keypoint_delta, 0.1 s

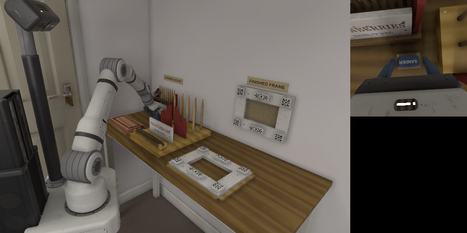R -114 527 1328, 31 91 27, 66 0 -75, 75. Base. Camera 564, 1 36 93, 100 -2 0

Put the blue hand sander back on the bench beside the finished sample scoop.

R499476499 B500500500
